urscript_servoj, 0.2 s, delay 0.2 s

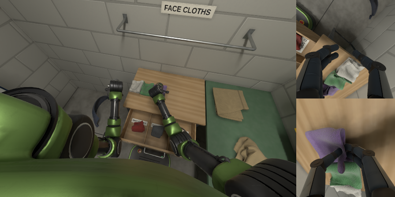R joints -35 18 79 -39 -58 -129, 610 49 847, 23 -2 -97, -97 11 -23, 4, tips 0 -16 146, 12 5 147, -12 6 147. L joints 13 -2 116 -20 -68 -156, 509 365 907, 13 10 -99, 78 60 17, 34, tips 0 26 146, 12 -25 147, -12 -25 147. Torso joints 648. Base. Head 14 60. Camera 98 17 1637, 48 12 -87, 24 -97 0
servoj([-0.6053, 0.3148, 1.3764, -0.6733, -1.0112, -2.2591]) # right
rq_move(247) # right
set_thumb([0.000, -0.016, 0.146]) # right
set_index([0.012, 0.005, 0.147]) # right
set_middle([-0.012, 0.006, 0.147]) # right
servoj([0.2251, -0.0434, 2.0271, -0.3488, -1.1845, -2.7143]) # left
rq_move(186) # left
set_thumb([0.000, 0.026, 0.146]) # left
set_index([0.012, -0.025, 0.147]) # left
set_middle([-0.012, -0.025, 0.147]) # left
set_torso([0.648])
set_base([0.000, 0.000, 0.0000])
set_head([0.2434, 1.0464])

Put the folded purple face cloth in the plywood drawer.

servoj([-0.6033, 0.3194, 1.4024, -0.6555, -1.0404, -2.2896]) # right
rq_move(255) # right
set_thumb([0.000, 0.006, 0.136]) # right
set_index([0.012, -0.011, 0.139]) # right
set_middle([-0.012, -0.010, 0.139]) # right
